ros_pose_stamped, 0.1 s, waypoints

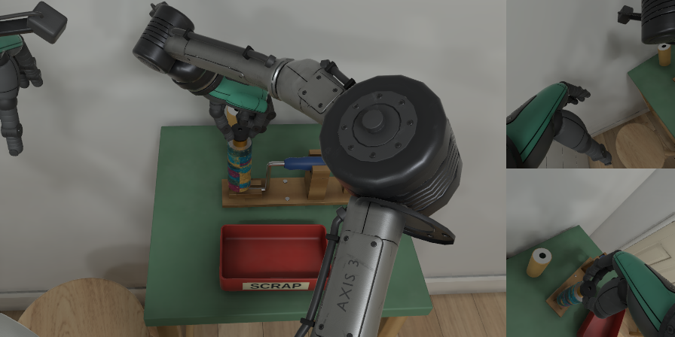R 602 -263 158, -1 0 -100, 22 -97 0, 20, tips 10 29 123, 25 63 125, 6 64 125, -10 43 56, -22 42 51. L 522 8 294, 0 0 -100, -100 0 0, 96, tips 15 12 123, 21 -106 124, 4 -106 125, -13 -107 122, -28 -104 102. Base. Camera 47 -195 708, 65 -11 -75, -13 -99 3
right_pose: {position: {x: 0.6022, y: -0.2626, z: 0.1578}, orientation: {x: -0.994, y: -0.113, z: 0.003, w: 0.001}}
right_gripper: {position: 0.0198}
right_thumb: {thumb_x: 0.0101, thumb_y: 0.0288, thumb_z: 0.1235}
right_index: {index_x: 0.0245, index_y: 0.0633, index_z: 0.1248}
right_middle: {middle_x: 0.0056, middle_y: 0.0638, middle_z: 0.1247}
right_ring: {ring_x: -0.0100, ring_y: 0.0430, ring_z: 0.0559}
right_little: {little_x: -0.0218, little_y: 0.0417, little_z: 0.0512}
left_pose: {position: {x: 0.5219, y: 0.0082, z: 0.2942}, orientation: {x: 0.708, y: -0.707, z: -0.001, w: 0.001}}
left_gripper: {position: 0.0960}
left_thumb: {thumb_x: 0.0151, thumb_y: 0.0120, thumb_z: 0.1231}
left_index: {index_x: 0.0211, index_y: -0.1057, index_z: 0.1242}
left_middle: {middle_x: 0.0040, middle_y: -0.1062, middle_z: 0.1253}
left_ring: {ring_x: -0.0125, ring_y: -0.1069, ring_z: 0.1216}
left_little: {little_x: -0.0281, little_y: -0.1044, little_z: 0.1022}
base: {forward: 0.0000, left: 0.0000, turn_left: 0.000}

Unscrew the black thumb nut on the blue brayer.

right_pose: {position: {x: 0.6001, y: -0.2643, z: 0.1580}, orientation: {x: -0.902, y: -0.433, z: 0.001, w: -0.001}}
right_gripper: {position: 0.0048}
right_thumb: {thumb_x: 0.0137, thumb_y: 0.0433, thumb_z: 0.1196}
right_index: {index_x: 0.0224, index_y: 0.0586, index_z: 0.1227}
right_middle: {middle_x: 0.0061, middle_y: 0.0585, middle_z: 0.1227}
right_ring: {ring_x: -0.0101, ring_y: 0.0433, ring_z: 0.0557}
right_little: {little_x: -0.0212, little_y: 0.0409, little_z: 0.0514}
left_pose: {position: {x: 0.5219, y: 0.0069, z: 0.2949}, orientation: {x: 0.708, y: -0.707, z: -0.001, w: 0.001}}
base: {forward: -0.0002, left: 0.0002, turn_left: 0.000}
